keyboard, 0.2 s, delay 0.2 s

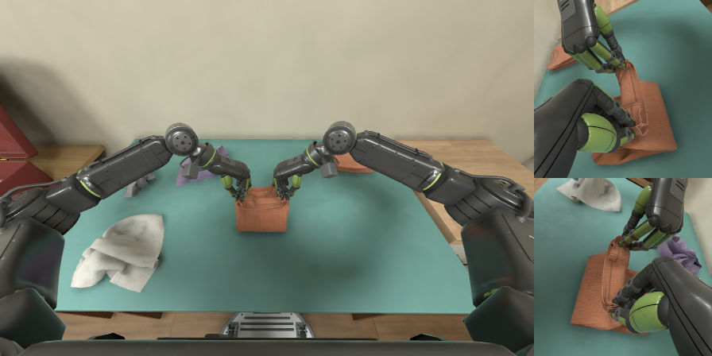R 54 430 316, -3 98 -17, -97 1 24, 0, tips 15 39 125, 20 53 126, 4 52 125, -13 47 122, -28 49 109. L -81 432 316, 4 98 -17, -97 0 -25, 0, tips 16 -40 125, 23 -52 126, 4 -49 125, -13 -47 122, -28 -49 110. Base. Head 0 48. Camera 1369, 0 74 67, 100 0 0

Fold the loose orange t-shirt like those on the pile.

R> s1 L> s1
